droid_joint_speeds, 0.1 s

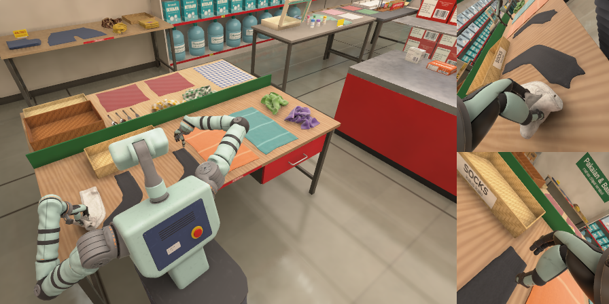R joints 98 94 -85 105 -119 55 -151, 602 -370 847, 0 0 -100, 100 0 0, 50, tips 13 8 105, 17 71 105, 4 71 106. L joints 35 43 5 127 118 -131 31, 451 237 798, -5 10 -99, -48 87 11, 4, tips 12 -28 105, 18 -46 106, 1 -44 105. Torso joints 112. Base. Camera -524 226 1814, 59 -50 -64, -65 -76 0

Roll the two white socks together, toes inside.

[0.00, 0.00, 0.00, 0.00, 0.00, 0.00, 0.00, 0.37, 0.000, 0.000, 0.000, 0.000, 0.000, 0.000, 0.000, 0.000, 0.000, 0.47, 0.38, -0.58, -0.12, 0.15, -0.07, 0.46, 1.00, 0.000, 0.000, 0.000, 0.000, 0.000, 0.000, 0.000, 0.000, 0.000, 0.000, 0.000, 0.000, 0.00]
